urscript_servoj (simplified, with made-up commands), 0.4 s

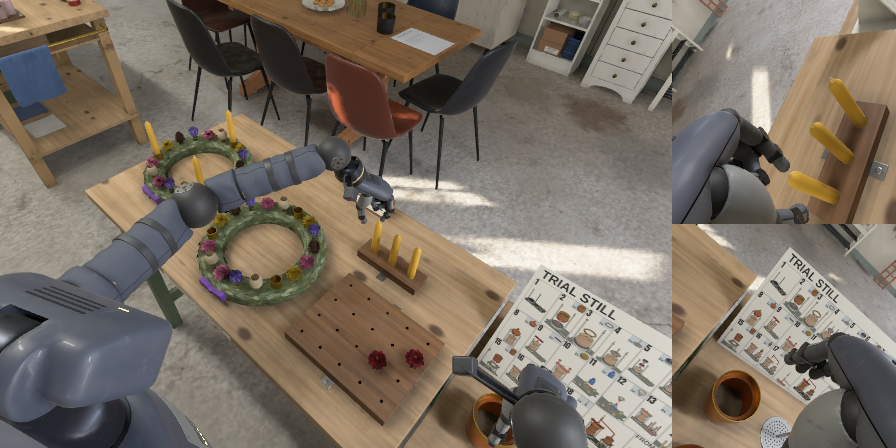R joints 91 82 -66 120 80 -83 37, 469 -364 216, 0 0 -100, 100 0 0, 96, tips 15 -12 123, 21 106 124, 4 106 125, -13 107 122, -28 104 102. L joints 85 19 -68 56 78 -67 -6, 717 82 132, -1 -1 -100, -77 64 0, 19, tips 15 -23 124, 15 -70 125, 7 -43 74, -10 -40 66, -22 -39 59. Torso joints 650. Base. Camera 104 -287 869, 53 42 -73, 65 -76 4
right: servoj([1.5947, 1.4264, -1.1445, 2.0873, 1.4016, -1.4485, 0.6524])
right: rq_move(0)
right: set_thumb([0.015, -0.012, 0.123])
right: set_index([0.021, 0.106, 0.124])
right: set_middle([0.004, 0.106, 0.125])
right: set_ring([-0.013, 0.107, 0.122])
right: set_little([-0.028, 0.104, 0.102])
left: servoj([1.4767, 0.3361, -1.1834, 0.9831, 1.3666, -1.1722, -0.1032])
left: rq_move(205)
left: set_thumb([0.015, -0.023, 0.124])
left: set_index([0.015, -0.070, 0.125])
left: set_middle([0.007, -0.043, 0.074])
left: set_ring([-0.010, -0.040, 0.066])
left: set_little([-0.022, -0.039, 0.059])
set_torso([0.650])
set_base([0.000, 0.000, 0.0000])

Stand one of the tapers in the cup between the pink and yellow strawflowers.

right: servoj([1.5940, 1.4278, -1.1447, 2.0862, 1.4032, -1.4467, 0.6508])
left: servoj([1.4273, 0.2792, -1.1898, 0.8878, 1.3288, -1.0973, -0.1360])
left: rq_move(219)
left: set_thumb([0.015, -0.027, 0.124])
left: set_index([0.015, -0.067, 0.125])
left: set_ring([-0.010, -0.041, 0.065])
left: set_little([-0.021, -0.039, 0.059])
